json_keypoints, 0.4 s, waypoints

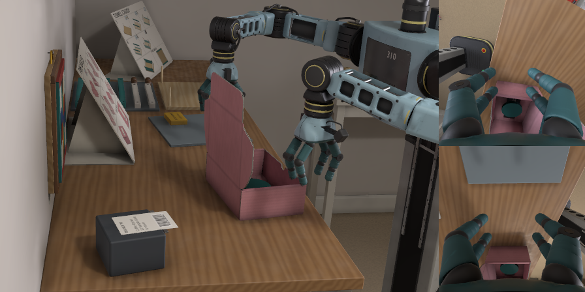R 447 -284 137, 0 1 -100, -100 0 0, 75, tips 19 -46 131, 19 45 132, -19 45 131, -19 -45 132. L 422 232 142, 0 0 -100, 98 18 0, 50, tips 19 33 131, 19 -33 131, -19 -33 131, -19 34 131. Base. Camera 1061 1380 661, -33 -88 -34, -94 33 6
{"right": {"points": [447.1, -284.8, 257.5, 494.8, -283.5, 137.6, 400.2, -283.7, 137.3], "thumb": [19.0, -45.7, 131.4], "index": [18.6, 45.1, 131.5], "middle": [-18.6, 44.8, 131.4], "ring": [-18.6, -44.9, 131.7]}, "left": {"points": [421.8, 231.8, 261.8, 456.8, 238.1, 142.0, 387.5, 225.7, 141.7], "thumb": [18.6, 33.1, 131.1], "index": [18.6, -33.5, 131.4], "middle": [-18.6, -32.8, 131.2], "ring": [-18.6, 33.5, 131.3]}, "base": [0.0, 0.0, 0.000]}

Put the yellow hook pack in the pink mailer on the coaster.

{"right": {"points": [476.5, -459.1, 253.9, 524.3, -459.2, 133.9, 428.5, -459.3, 133.9], "thumb": [19.0, -46.1, 131.4], "index": [18.6, 45.3, 131.6], "middle": [-18.6, 45.5, 131.3], "ring": [-18.6, -45.7, 131.7]}, "left": {"points": [421.9, 231.2, 261.9, 456.8, 237.8, 142.0, 387.7, 225.4, 141.8], "thumb": [18.6, 33.3, 131.2], "index": [18.6, -33.4, 131.5], "middle": [-18.6, -33.0, 131.2], "ring": [-18.6, 33.7, 131.4]}, "base": [0.0, 0.1, 0.000]}
